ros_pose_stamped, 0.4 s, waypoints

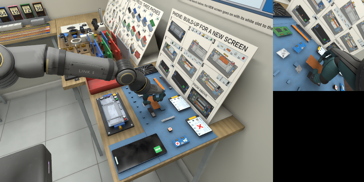R 590 187 32, 0 0 -100, 100 -8 0, 15, tips 14 20 91, 15 58 92, 5 37 56. Base. Camera 366 -216 508, 26 70 -66, 92 -39 -5
pose: {position: {x: 0.5895, y: 0.1867, z: 0.0324}, orientation: {x: 0.735, y: 0.678, z: 0.001, w: 0.001}}
gripper: {position: 0.0148}
thumb: {thumb_x: 0.0142, thumb_y: 0.0199, thumb_z: 0.0906}
index: {index_x: 0.0145, index_y: 0.0576, index_z: 0.0920}
middle: {middle_x: 0.0052, middle_y: 0.0370, middle_z: 0.0559}
base: {forward: 0.0000, left: 0.0000, turn_left: 0.000}

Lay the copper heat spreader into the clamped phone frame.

pose: {position: {x: 0.4757, y: 0.2164, z: 0.0328}, orientation: {x: 0.735, y: 0.678, z: -0.001, w: 0.001}}
gripper: {position: 0.0115}
thumb: {thumb_x: 0.0140, thumb_y: 0.0210, thumb_z: 0.0898}
index: {index_x: 0.0147, index_y: 0.0538, index_z: 0.0906}
middle: {middle_x: 0.0051, middle_y: 0.0370, middle_z: 0.0558}
base: {forward: 0.0000, left: 0.0002, turn_left: 0.000}
